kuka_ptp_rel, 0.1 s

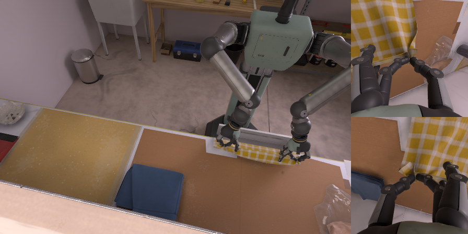R joints 111 18 -125 89 -70 8 54, 609 -180 990, 14 -20 -97, -22 95 -23, 0, tips 0 4 142, 23 77 145, 0 21 145, -23 78 145. L joints 114 11 -133 88 -69 11 60, 605 195 992, 14 33 -93, 16 92 35, 0, tips 0 9 144, 23 -78 145, 0 -7 147, -23 -78 145. Torso joints 788. Base. Camera 1230 -285 1979, -59 -14 -79, -23 97 1

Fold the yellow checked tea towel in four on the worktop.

R: PTP_REL {A1 -0.25, A2 -0.21, A3 -0.10, A4 -0.89, A5 0.48, A6 -0.44, A7 -0.57}
L: PTP_REL {A1 -0.14, A2 0.51, A3 -0.01, A4 -0.31, A5 0.90, A6 -0.73, A7 -0.68}
